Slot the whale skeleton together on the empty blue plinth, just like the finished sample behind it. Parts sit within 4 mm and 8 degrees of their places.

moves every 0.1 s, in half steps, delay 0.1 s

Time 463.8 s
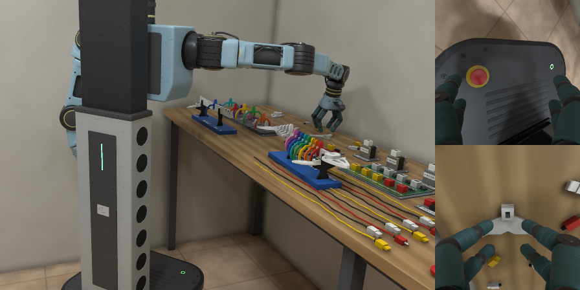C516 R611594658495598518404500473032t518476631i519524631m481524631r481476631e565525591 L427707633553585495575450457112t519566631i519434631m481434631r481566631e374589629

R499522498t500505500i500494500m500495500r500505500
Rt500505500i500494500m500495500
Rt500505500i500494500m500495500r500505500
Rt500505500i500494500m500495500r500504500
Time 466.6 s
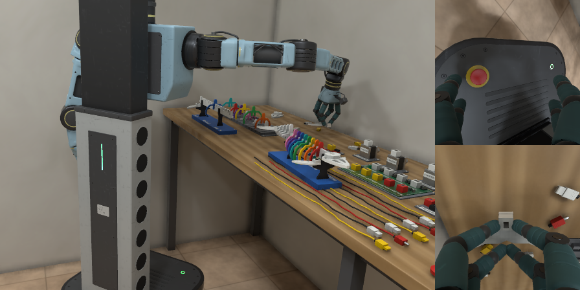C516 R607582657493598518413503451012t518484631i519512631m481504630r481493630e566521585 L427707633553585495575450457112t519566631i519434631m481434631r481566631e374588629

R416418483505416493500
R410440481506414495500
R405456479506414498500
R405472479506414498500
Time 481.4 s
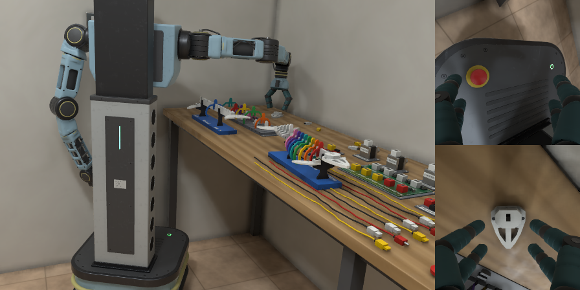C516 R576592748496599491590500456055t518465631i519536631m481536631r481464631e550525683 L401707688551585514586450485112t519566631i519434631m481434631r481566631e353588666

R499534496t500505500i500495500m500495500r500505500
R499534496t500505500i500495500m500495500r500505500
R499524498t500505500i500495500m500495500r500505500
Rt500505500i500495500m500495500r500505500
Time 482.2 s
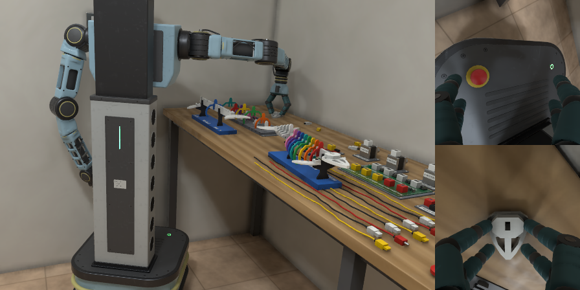C516 R577598748495599491590500456037t518474631i519527631m481525631r481475631e550526684 L401707688551585514586450485112t519566631i519434631m481434631r481566631e353588666

Rm500494500r500506500
Rm500494500r500506500
Rm500494500r500506500
Rm500494500r500506500
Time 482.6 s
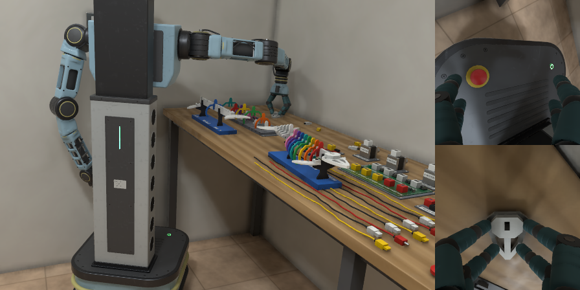C516 R577598748495599491590500456038t518472631i519527631m481518631r481483631e550527684 L401707688551585514586450485112t519566631i519434631m481434631r481566631e353588666

Rm500494500r500506500
Rm500494500r500506500
Rm500494500r500506500
Rm500494500r500506500
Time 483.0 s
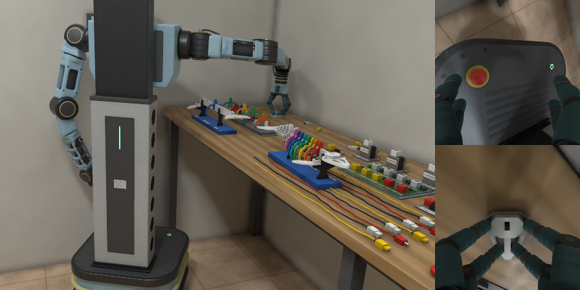C516 R577598748495599491590500456038t518472631i519527631m481512631r481488631e550527684 L401707688551585514586450485112t519566631i519434631m481434631r481566631e353588666

Rm500494500r500506500
Ri500499500m500496500r500503500
Rt500506499i500491498m500493496r500507496
Rt500511497i500482495m500486492r500514492
Rt500515495i500477492m500481488r500519488
Rt500514496
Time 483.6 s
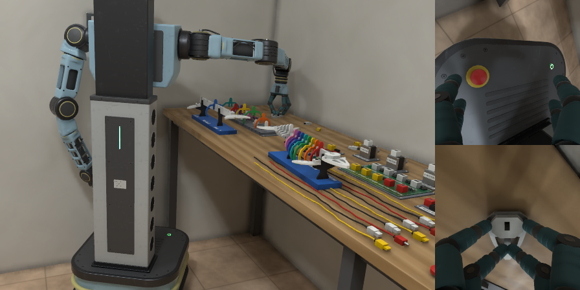C516 R577598748495599491590500456035t518474631i519525631m481506630r481495630e550527684 L401707688551585514586450485112t519566631i519434631m481434631r481566631e353588666

Rt500515496i500477492m500482490r500519490
Rr500518490
hold
R497498499
R497488499
R497474499500502500500
R493446498499508498500
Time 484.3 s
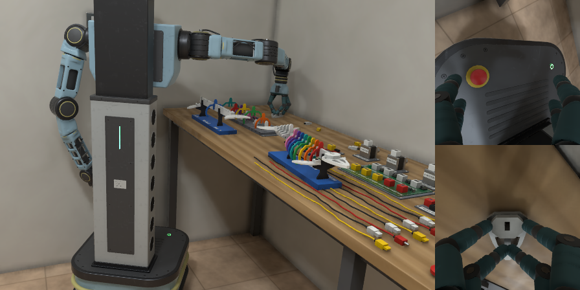C516 R577597748495599491590500456035t518474631i519526631m481505630r481495630e550526684 L401707688551585514586450485112t519566631i519434631m481434631r481566631e353588666

R487420500499516496500
R472398499498528494500
R455390499495542493500
R430396499493552492500
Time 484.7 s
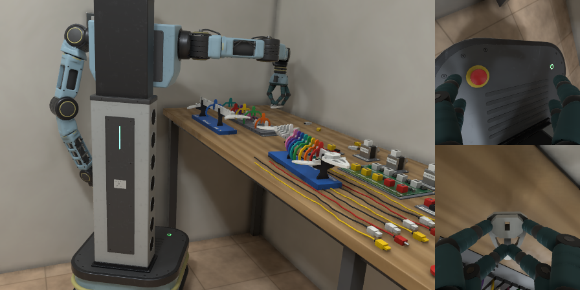C516 R574584748496599491585498447035t518474631i519526631m481505630r481495630e551524682 L401707688551585514586450485112t519566631i519434631m481434631r481566631e353588666

R410410498491560493500
R391432498488566491500e497480499
R379450499488572491500
R370466497487574494500
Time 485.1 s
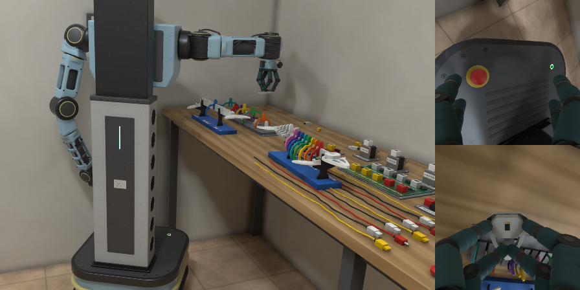C516 R556569748498599486556490418035t518474631i519526631m481505630r481495630e551519680 L401707688551585514586450485112t519566631i519434631m481434631r481566631e353588666

R368474498485576495500
R368478498484578497500
R366480499482580498500
R366480499484578502500
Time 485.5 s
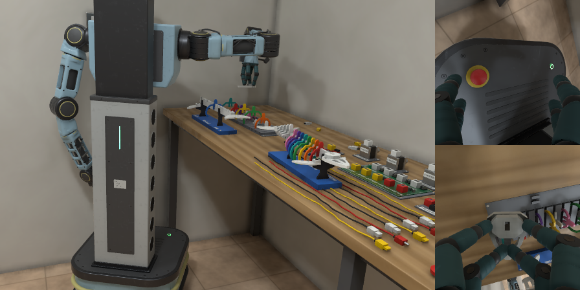C516 R534565748493598481514482403035t518474631i519526631m481505630r481495630e550518684 L401707688551585514586451485112t519566631i519434631m481434631r481566631e353588666

R366480499484574502500
R370480497486568503500e486486533
R373484496487562505500
R388490495489550506500
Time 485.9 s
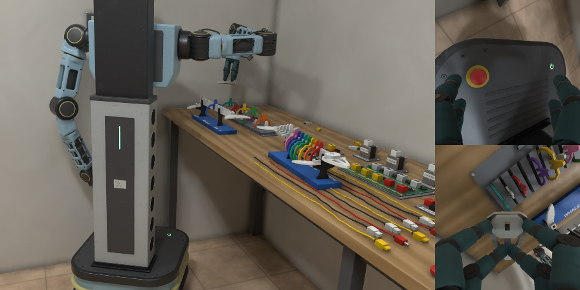C516 R512562748484596477474474407035t518474631i519526631m481505630r481495630e548517690 L401707688551585514586450485112t519566631i519434631m481434631r481566631e352589666

R405498495491538505500
R435508496495524504500
R459514498497516503500
R480510497
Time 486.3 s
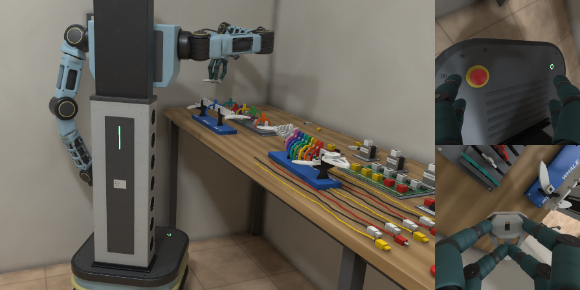C516 R499562748478595477458470414035t518474631i519526631m481505630r481495630e547516693 L401707688551585514586450485112t519566631i519434631m481434631r481566631e352589666

hold
hold
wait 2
B498500494
B495501483
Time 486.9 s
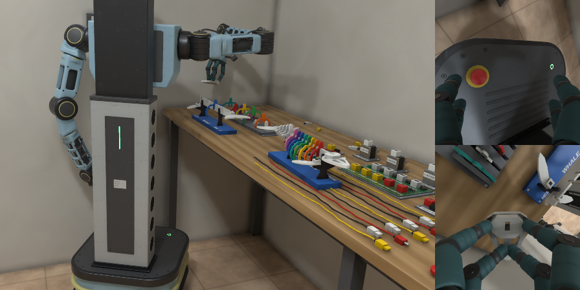C516 R498563747477595477457469415035t518474631i519526631m481505630r481495630e547517693 L401707688551585514586450485112t519566631i519434631m481434631r481566631e352589666

B491502469
B487502457
R498498496 B483503446
B481503437
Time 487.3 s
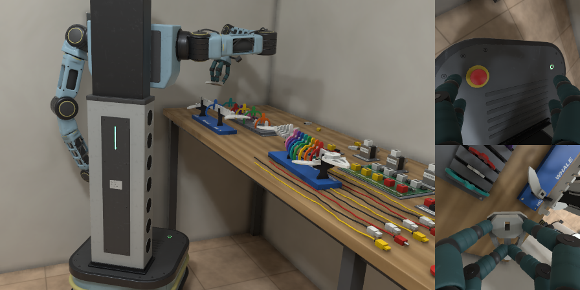C516 R506563736475595479449469420035t518474631i519526631m481505630r481495630e549517673 L403707686553585509584450477112t519566631i519434631m481434631r481566631e353589669

B479504430
B477505424
B476505420
B476505419
